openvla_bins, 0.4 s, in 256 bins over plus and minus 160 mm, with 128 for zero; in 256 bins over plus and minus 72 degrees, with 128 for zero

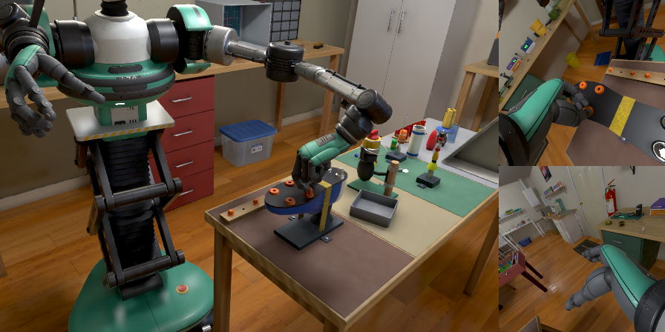R -264 -90 583, 78 63 4, -26 38 -89, 96, tips 15 -12 123, 21 106 124, 4 106 125, -13 107 122, -28 104 102. L 137 42 885, -7 88 46, 99 1 13, 4, tips 20 -38 124, 23 -57 125, 6 -56 124, -10 -41 60, -22 -40 55. Base. Camera 614, 5 -88 -46

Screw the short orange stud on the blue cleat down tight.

128 128 128 128 128 128 255 128 128 128 128 128 128 128 128 128 128 128 128 128 128 128 129 128 129 128 128 127 8 131 131 129 128 128 128 128 128 128 128 128 128 128 129 129 128 128 128
